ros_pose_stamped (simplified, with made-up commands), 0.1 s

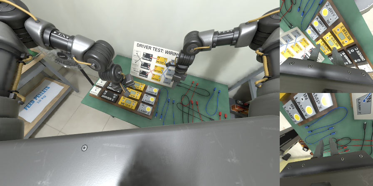R 448 -271 191, -23 6 -97, 79 -58 -22, 20. L 426 26 242, 19 -30 -93, -14 93 -33, 40. Base. Camera 117 -6 732, 48 -4 -87, -9 -100 0
right_pose: {position: {x: 0.4476, y: -0.2711, z: 0.1910}, orientation: {x: -0.883, y: -0.453, z: 0.092, w: 0.080}}
right_gripper: {position: 0.0196}
left_pose: {position: {x: 0.4262, y: 0.0261, z: 0.2422}, orientation: {x: -0.083, y: 0.980, z: -0.162, w: 0.081}}
left_gripper: {position: 0.0400}
base: {forward: 0.0000, left: 0.0000, turn_left: 0.000}

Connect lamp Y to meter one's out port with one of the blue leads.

right_pose: {position: {x: 0.4534, y: -0.2736, z: 0.1747}, orientation: {x: -0.928, y: -0.351, z: 0.098, w: 0.073}}
left_pose: {position: {x: 0.4293, y: 0.0203, z: 0.2387}, orientation: {x: -0.245, y: 0.948, z: -0.191, w: 0.062}}
base: {forward: 0.0002, left: 0.0000, turn_left: 0.000}
